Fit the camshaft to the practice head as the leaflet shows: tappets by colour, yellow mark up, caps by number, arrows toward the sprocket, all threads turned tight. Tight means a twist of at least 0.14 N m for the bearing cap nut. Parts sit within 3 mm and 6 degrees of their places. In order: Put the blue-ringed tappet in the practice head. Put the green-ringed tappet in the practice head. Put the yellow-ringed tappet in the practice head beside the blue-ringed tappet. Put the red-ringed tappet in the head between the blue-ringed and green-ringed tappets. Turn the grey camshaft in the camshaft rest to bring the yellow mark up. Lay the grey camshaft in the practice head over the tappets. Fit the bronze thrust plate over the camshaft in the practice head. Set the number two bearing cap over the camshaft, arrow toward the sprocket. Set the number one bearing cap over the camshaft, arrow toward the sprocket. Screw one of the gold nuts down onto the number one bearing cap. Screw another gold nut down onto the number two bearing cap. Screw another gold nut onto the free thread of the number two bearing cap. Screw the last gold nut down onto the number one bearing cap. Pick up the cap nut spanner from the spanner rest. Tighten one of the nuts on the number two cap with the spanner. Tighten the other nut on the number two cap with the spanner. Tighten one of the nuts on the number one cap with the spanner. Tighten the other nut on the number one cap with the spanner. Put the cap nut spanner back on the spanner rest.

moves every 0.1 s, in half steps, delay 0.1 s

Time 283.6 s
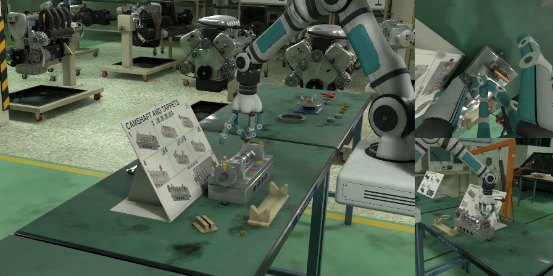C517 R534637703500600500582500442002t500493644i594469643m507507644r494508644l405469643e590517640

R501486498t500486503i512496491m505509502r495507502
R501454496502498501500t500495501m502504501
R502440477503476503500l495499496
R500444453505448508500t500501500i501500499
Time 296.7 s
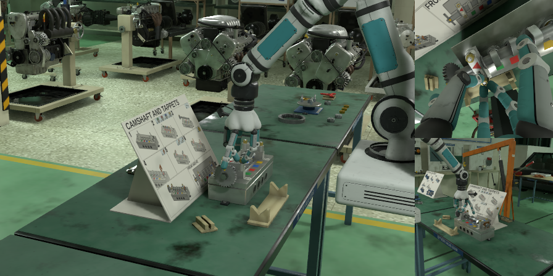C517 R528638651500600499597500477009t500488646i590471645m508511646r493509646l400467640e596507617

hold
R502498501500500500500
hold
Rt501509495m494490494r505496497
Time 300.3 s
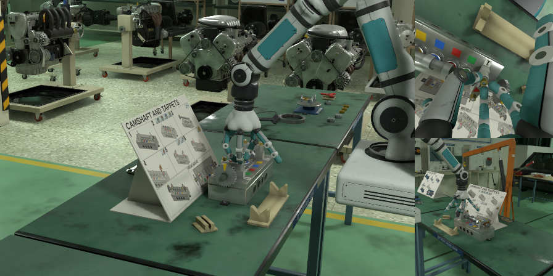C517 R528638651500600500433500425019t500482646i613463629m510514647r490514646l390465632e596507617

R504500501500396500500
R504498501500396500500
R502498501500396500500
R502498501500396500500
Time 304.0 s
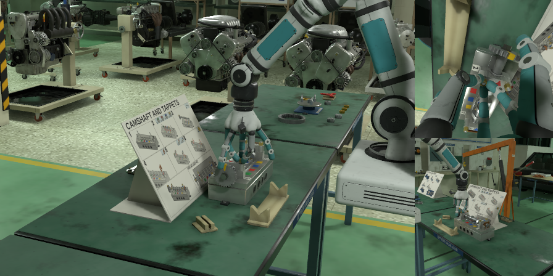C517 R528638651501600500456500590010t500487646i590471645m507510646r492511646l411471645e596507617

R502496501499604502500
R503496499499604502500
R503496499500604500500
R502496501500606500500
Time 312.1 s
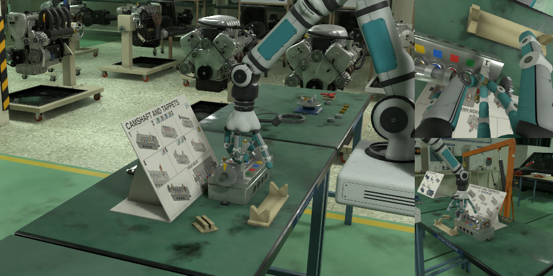C517 R529638651500600500410500456009t500488647i594469643m508511647r493510647l405469642e596507617

R502498501499604502500
R502498501499604502500
R502496501500606500500
R502496501500606500500i501500499
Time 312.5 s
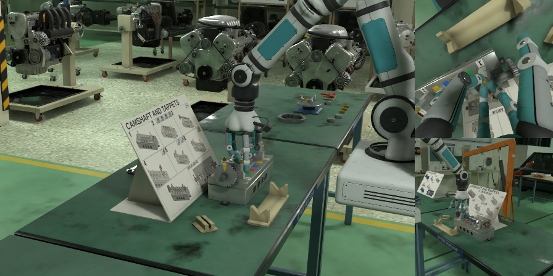C517 R529638651500600500405500531009t500488647i591470645m508511647r493510647l410471645e596507617

R502498501500604500500
R502496501499604502500
R502496501499604502500i498501501
R502498501500604500500
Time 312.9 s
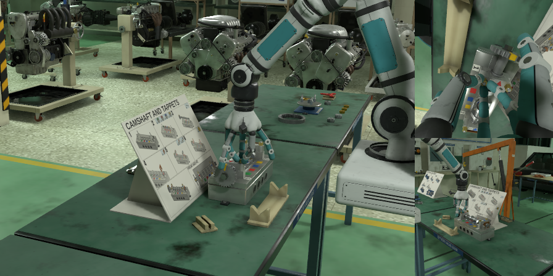C517 R529638651500600500454500589009t500488647i592470644m508511647r493510647l411471645e596507617

R502498501500604500500
R502496501500606500500
R502496501500606500500
R502496501500604500500
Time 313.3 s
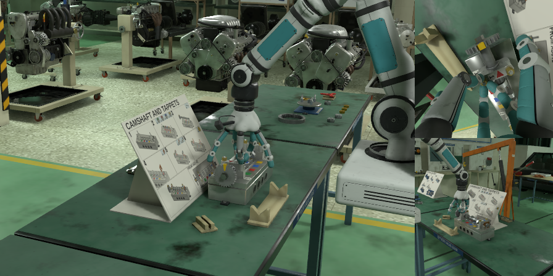C517 R529638651500600500530500596009t500488647i590471645m508511647r493510647l411471645e596507617

R502496501502604501500
R502496501502604501500
R504496501500604500500
R504496501499604502500
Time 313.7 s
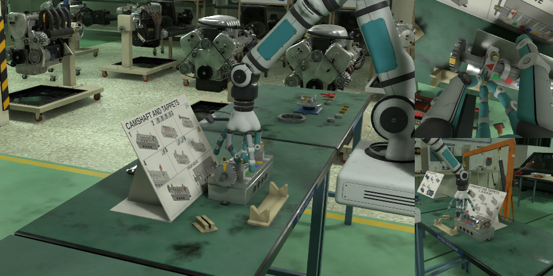C517 R528638651501600500588499548009t500488647i590471645m508511647r493510647l411471645e596507617

R504496501500604500500
R504496501500578500500
R504498501500536500500
hold
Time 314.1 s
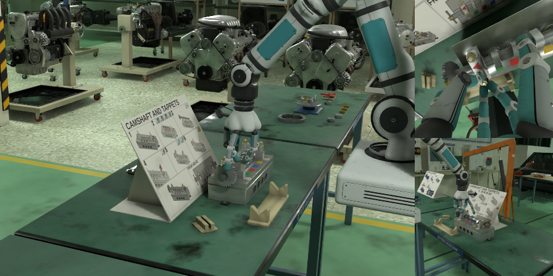C517 R528638651500600500598500480009t500488647i590471645m508511647r493510647l411471645e596507617

hold
Rt500508496m496494497r504495497
R504498501500494500500t500502499m499498499r501499499
R504498501500480500500t500499500m500501500r500501500
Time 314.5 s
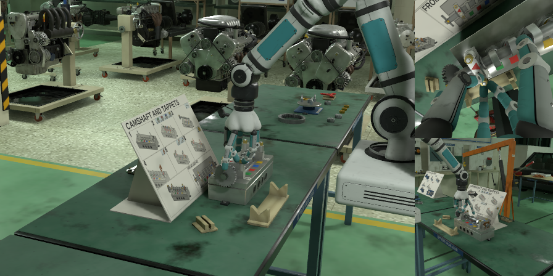C517 R528638651500600500597500476010t500487647i590471645m508511647r492510647l411471645e596507617

R502498501500464500500m501501500r500501500
R502498501500436500500r500501500
R502498501500410500500t500499500m501501500r500501500
R502498501500398500500t500497499m502502499r498503499
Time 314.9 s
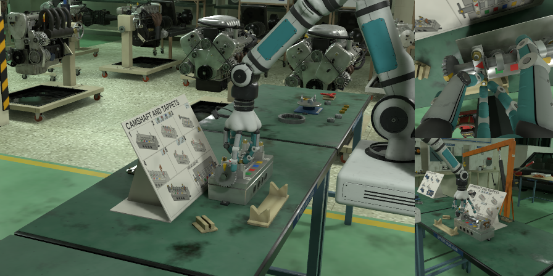C517 R529638651500600500599500512013t500486647i590471645m509512647r491512647l411471645e596507617

R502498501500396500500t500496499r498503499
R504498501500396500500t500497500i502499499l498500499
R504498500500396500500i512496493r499501500l489496494
R503500499500396500500i513496492l487496492
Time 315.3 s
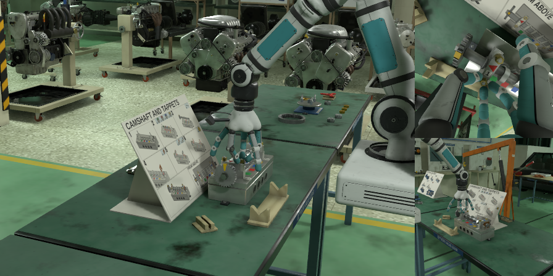C517 R529638651500600500563499578019t500482647i591471645m510514646r489514646l410471644e596507617

R502500501500396500500i513496492l487496492
R502498501500396500500t500501499i512496491l488496492
R502498501498396499500i510497492l491497493
R502498501498396499500i505498495l493498494
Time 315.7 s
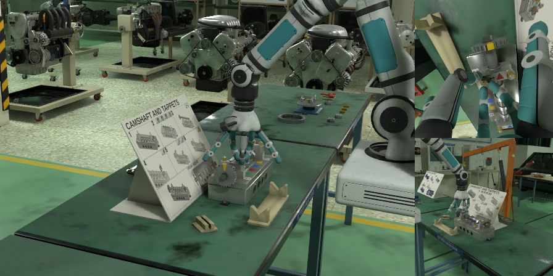C517 R529638651500600500490500600020t500482647i608465634m510514646r489514646l393465634e596507617

R502498501499396502500i504499496
R504498501499396502500i504499496l497499497
R504498501500398500500i502499498
R502498501500398500500
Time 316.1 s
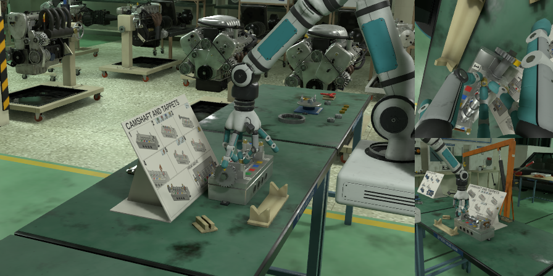C517 R529638651500600500424500565019t500483646i609465633m510514646r489514646l388464630e596507617

R503498499500396500500i502499498
R503498499500396500500i504499496
R502498501500396500500
R502498501500396500500
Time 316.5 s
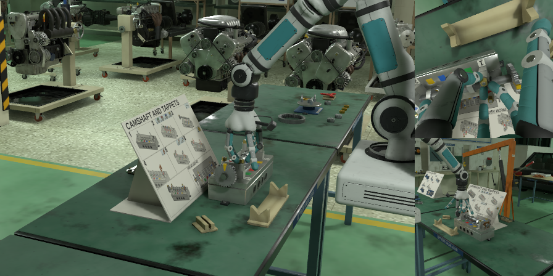C517 R529638651500600500400500493019t500483646i609465633m510514646r489514646l387463629e596507617

R502500501500396500500
R502498501500396500500
R502498501500396500500
R504498500500396500500
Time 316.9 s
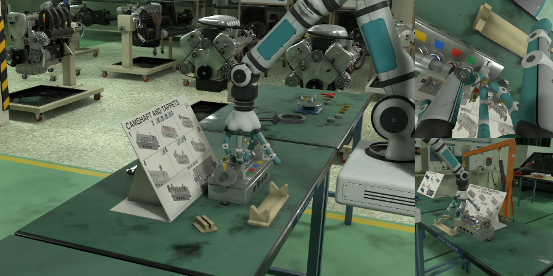C517 R528638651500600500433500426019t500483646i609465633m510514646r489514646l387463629e596507617

R504498500500396500500
R502498501499398502500
R502498501499398502500
R502498501500396500500
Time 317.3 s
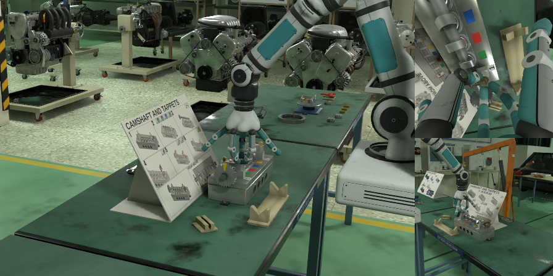C517 R528638651500600500504500400019t500483646i609465633m510514646r489514646l387463629e596507617

R502498501500396500500
R502500501500396500500
R504500501500424500500
R504498500499464502500
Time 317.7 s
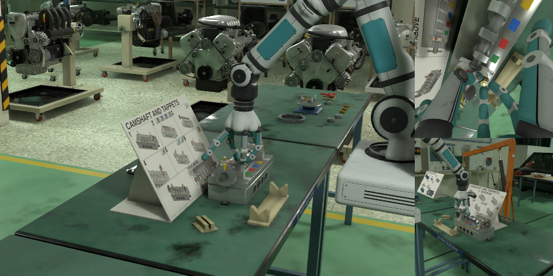C517 R528638651501600500571499430019t500483646i609465633m510514646r489514646l387463629e596507617

hold
hold
Rr500501500
R502498501500502500500t500503500m498498500r502498500
Rt500504500m498497500r503497500
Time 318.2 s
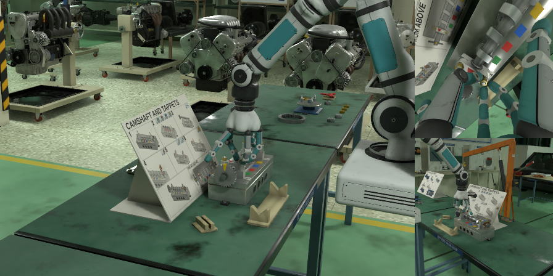C517 R529638651500600500577500436019t500483646i609465633m510514646r489514646l387463629e596507617

R502498501500502500500t500504500m498496500
R502498501500504500500t500504500m497496500r503496500
R502498501500514500500t500499500m497496500r503496500
R502498501500528500500t500501500m499500500r500499500
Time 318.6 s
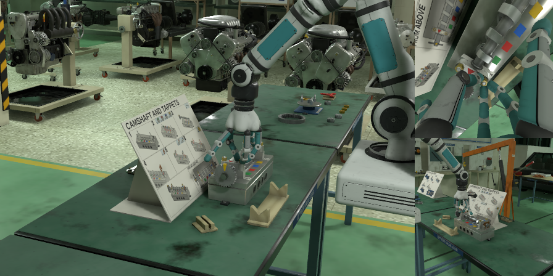C517 R529638651500600500575500434012t500486647i609465633m508511647r492512647l387463629e596507617

R502500501500558500500t500505497i503499497m498497497r502497497l501500502
R502500501500588500500t500509495i499500500m496495495r504494495l504501503
R502498501500602500500t500510495i496501503m494493495r505492495l506502505
R502498501500604500500i495502504l506502505
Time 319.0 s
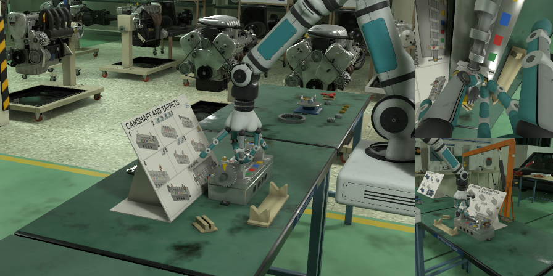C517 R529638651500600500543499410010t500487646i608465633m508510646r493512646l389464630e596507617

R502498501500604500500i496501503m494494496l506502505
R502498501500606500500t500508495l506502505
R502498501500606500500i499500500l506502504
R502498501500604500500l506502504
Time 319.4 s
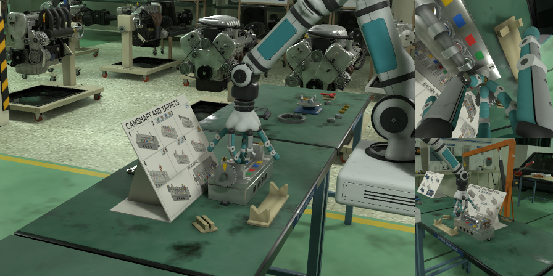C517 R529638651500600500467500406010t500488646i600468640m508510646r493512647l396466636e596507617

R502498501500604500500m493495496l506502504
R502498501500604500500i503499498l507502504
R502498501500604500500l507502504
R502498501500604500500l507502504
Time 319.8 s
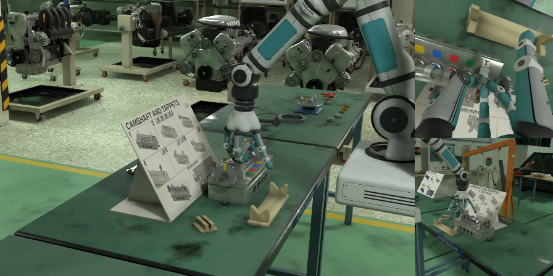C517 R529638651500600500410500456010t500488646i596469643m508510646r493511647l403468641e596507617

R502498501500606500500
R502496501500606500500
R502496501500604500500
R504498501500604500500
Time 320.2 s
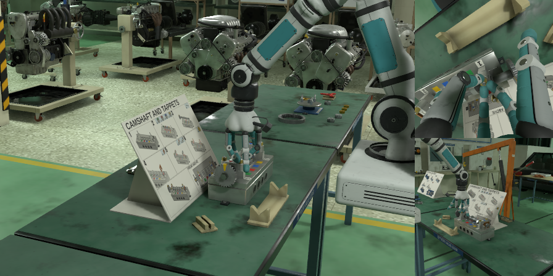C517 R528638651500600500405500532010t500488646i598468642m508510646r493511647l410470645e596507617

R504498501500604500500
R504498501500604500500
R504496501500604500500
R504496501500606500500
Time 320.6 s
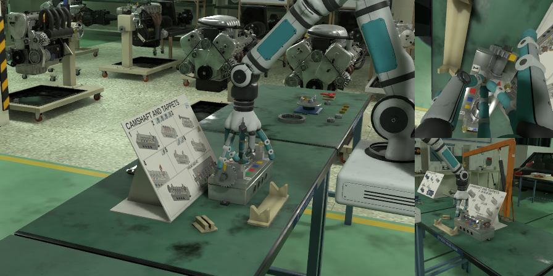C517 R528638651500600500454500589010t500488646i598468641m508510646r493511647l410470645e596507617

R504498501500606500500
R504498501500604500500
R504496501500604500500
R504496500500604500500
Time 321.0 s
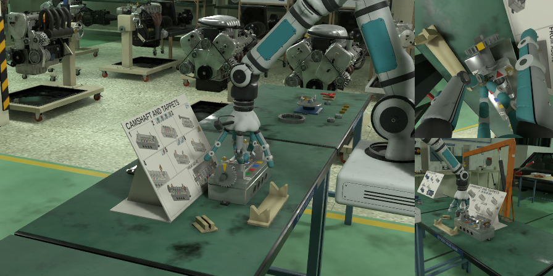C517 R528638651501600500530500596010t500488646i598468641m508510646r493511647l410470645e596507617

R503498499502604501500
R503498499502604501500
R503496499499604502500
R502496501499606502500
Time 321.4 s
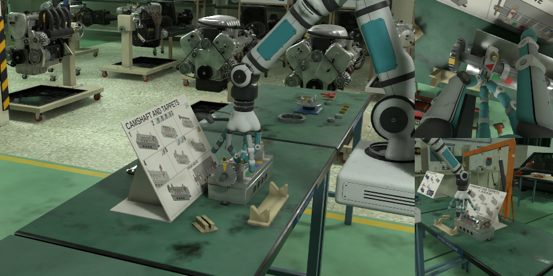C517 R528638651501600500588499548010t500488646i598468641m508510646r493511647l410470645e596507617

R502496501500606500500m493496495r506493495l501501500
R503496499500578500500
R503496499500536500500
hold
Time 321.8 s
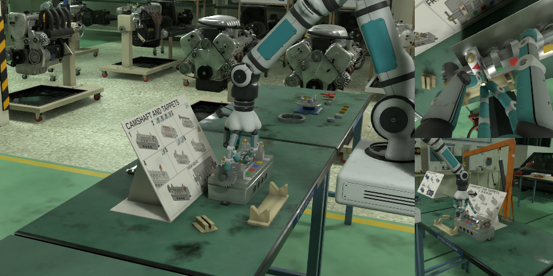C517 R529638651500600500598500479010t500488646i598468641m507510646r493512647l411471645e596507617

hold
R502498501500496500500t500506497i501500499m495497498r504495497
R502498501500492500500t500502499m499499499r501499499
R502498501500482500500t500499500i501500500m501500500r500501500
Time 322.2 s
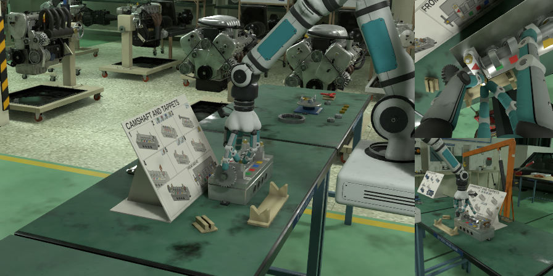C517 R529638651500600500597500476010t500488646i597468642m507510646r493512647l411471645e596507617

R503498499500466500500m500501500
R503498499500436500500t500499500m500501500r500501500
R502498501499410502500m501501500r499501500
R502498501499398502500t500498500i501499499m502502500r498502500l499499499
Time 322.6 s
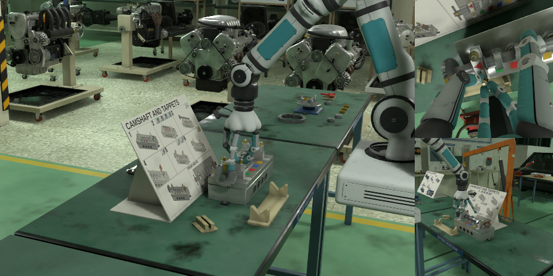C517 R528638651501600500600499503013t500486647i597469642m508512646r493513647l411471645e596507617

R504498501500396500500t500498499
R504498501500396500500i500500501
R502498501500398500500t500499500i508498495l490497495
R502498501500398500500i510497493r499500500l483495490
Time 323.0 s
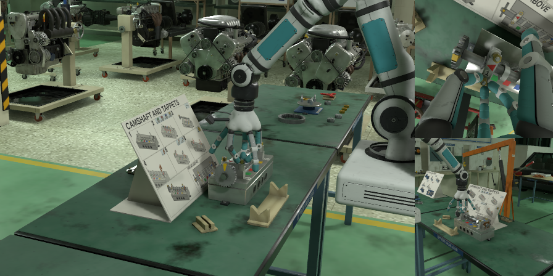C517 R529638651500600500570500572017t500484646i598468641m510513646r491514647l411471644e596507617

R502498501500396500500t500499501i506498495
R502500501500396500500i508497493l489497492
R503500499500396500500i507498494l492497494
R503498499500396500500i506498495
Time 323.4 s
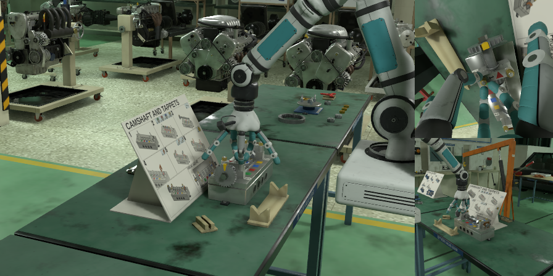C517 R528638651500600500501500600019t500483647i607465635m510514646r490514647l394466635e596507617

R502498501500396500500l496498496
R504498501500396500500
R504498501500396500500
R502498501500396500500
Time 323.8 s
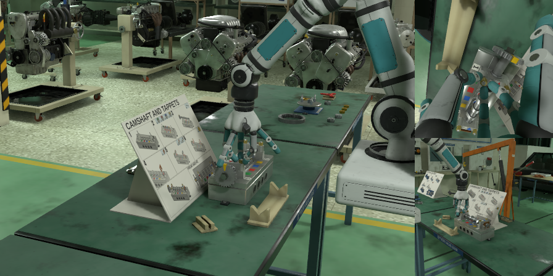C517 R529638651500600500431500572019t500483647i612463630m510514646r490514647l389463630e596507617

R502498501500398500500i501500499
R502498501500398500500
R502498501500396500500
R502498501500396500500
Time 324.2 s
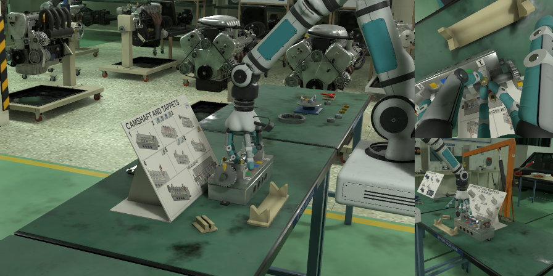C517 R529638651500600500400500504019t500483647i612464630m510514646r490514647l388463629e596507617

R503498499500396500500i502499498
R503498499500396500500
R504498501500396500500
R504500501500402500500
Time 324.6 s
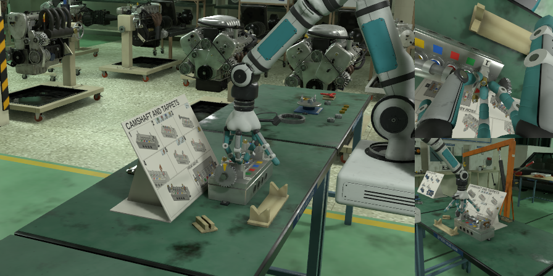C517 R528638651500600500426500433019t500483647i612463630m510514646r490514647l388463629e596507617

R502500501500436500500
R502498501500474500500
hold
hold
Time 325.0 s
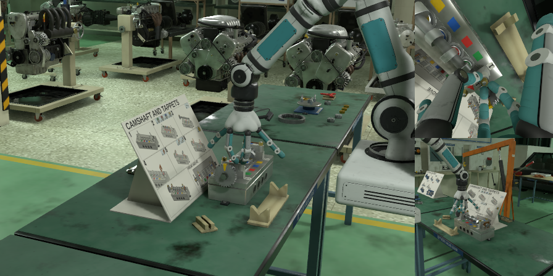C517 R528638651500600500466500406019t500483647i613463629m510514646r490514647l388463629e596507617

R503498499500502500500t500502500m499499500r501498500
R503498499500504500500t500505500m497497500r503495500
Rt500505500m497496500
R502498501500504500500t500505500m497496500r503495500
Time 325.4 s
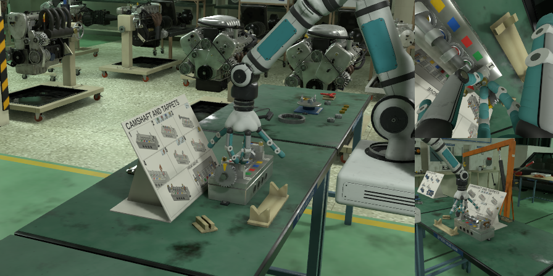C517 R528638651500600500465500406016t500485647i613463629m509513646r491513647l388463629e596507617

R502498501500514500500t500500499m497496500
R503500499500528500500t500504497i499500501m499498498r502497497l500500501
R503500499500558500500t500508495i497501503m497495496r504494495l502501502
R504500501500588500500t500512494i494502506m495494495r505492494l505502505
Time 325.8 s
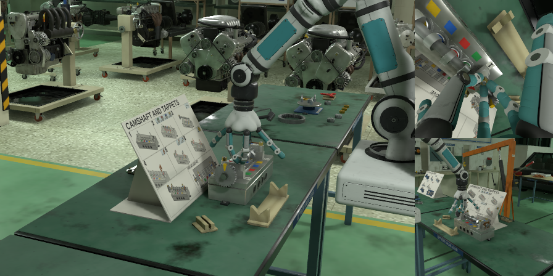C517 R528638651501600500455500411011t500486647i613463629m508510647r493510648l387463629e596507617

R504498501500602500500i493503507l506502505
R502498501500604500500t500510495i493503506m494495496l506502505
R502498501502604501500t500509495i493502505r504491495l506502505
R502498501502604501500i495501504l506502505
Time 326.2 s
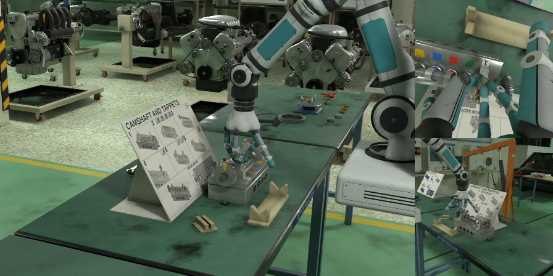C517 R529638651501600500408500461009t500488646i606466636m508510646r493511647l393465634e596507617

R502498501499604502500l506502504
R502498501499606502500l506502504
R504498501500606500500i501500499l506502504
R504498501500604500500r504490495l507502504
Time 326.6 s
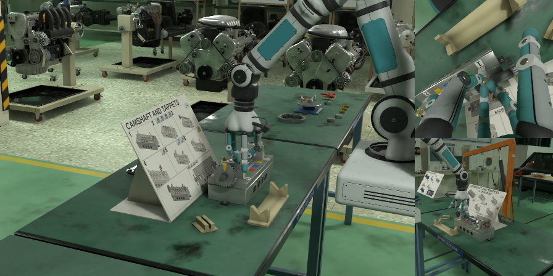C517 R528638651500600500407500537009t500488646i599468641m508510646r493511647l400467639e596507617

R504498501500604500500
R504496501500604500500
R504498501500604500500m494495495r504490494l504502502
R504498501499604502500
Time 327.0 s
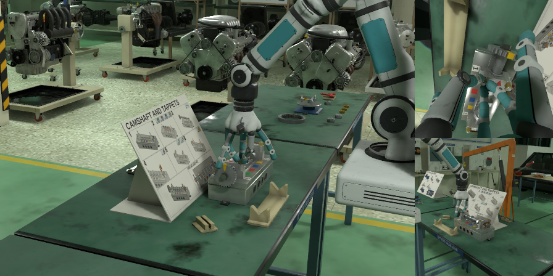C517 R528638651501600500459500591009t500488646i596469643m508510646r493511647l407469643e596507617

R504498501499606502500
R503498499500606500500
R503498499500604500500m492496496l502500501
R502498501500604500500
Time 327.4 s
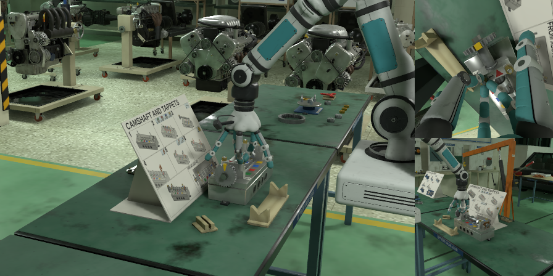C517 R529638651500600500535500594009t500488646i596469643m509509646r494511647l410471645e596507617

R502498501500606500500m490497496r502489494
R502498501500606500500
R502500501500604500500
R503502499500604500500m494496497r503491496
